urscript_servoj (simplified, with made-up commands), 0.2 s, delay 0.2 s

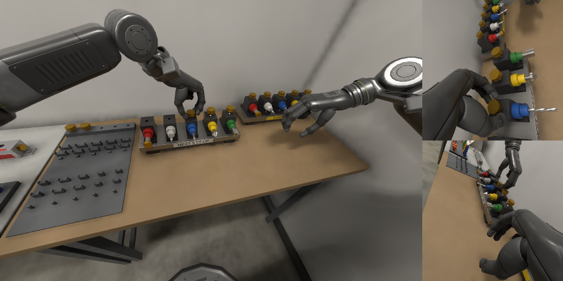R joints 96 84 -60 95 134 -80 -46, 457 -366 96, 0 28 -96, 44 86 25, 40, tips 15 19 125, 23 74 125, 6 75 125, -10 40 66, -21 39 60. L joints 119 15 -83 77 101 -65 -1, 579 -69 106, 1 0 -100, -42 91 -1, 26, tips 19 -26 124, 22 -68 125, 5 -66 124, -9 -40 60, -21 -39 54. Torso joints 119. Base. Head -15 31. Camera 218 -25 362, 66 -22 -72, -24 -97 7
right: servoj([1.6697, 1.4695, -1.0521, 1.6597, 2.3371, -1.4016, -0.8105])
right: rq_move(149)
right: set_thumb([0.015, 0.019, 0.125])
right: set_index([0.023, 0.074, 0.125])
right: set_middle([0.006, 0.075, 0.125])
right: set_ring([-0.010, 0.040, 0.066])
right: set_little([-0.021, 0.039, 0.060])
left: servoj([2.0775, 0.2683, -1.4513, 1.3521, 1.7628, -1.1392, -0.0185])
left: rq_move(186)
left: set_thumb([0.019, -0.026, 0.124])
left: set_index([0.022, -0.068, 0.125])
left: set_middle([0.005, -0.066, 0.124])
left: set_ring([-0.009, -0.040, 0.060])
left: set_little([-0.021, -0.039, 0.054])
set_torso([0.119])
set_base([0.000, 0.000, 0.0000])
set_head([-0.2565, 0.5394])

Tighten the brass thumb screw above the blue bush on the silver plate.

right: rq_move(148)
right: set_index([0.024, 0.074, 0.125])
right: set_ring([-0.009, 0.040, 0.066])
right: set_little([-0.021, 0.039, 0.059])
left: servoj([2.0768, 0.2688, -1.4503, 1.3516, 1.7643, -1.1404, -0.0216])
left: rq_move(241)
left: set_thumb([0.016, -0.043, 0.121])
left: set_index([0.023, -0.058, 0.124])
left: set_middle([0.006, -0.057, 0.123])
left: set_ring([-0.010, -0.041, 0.065])
left: set_little([-0.021, -0.039, 0.058])
set_base([0.000, 0.000, 0.0001])
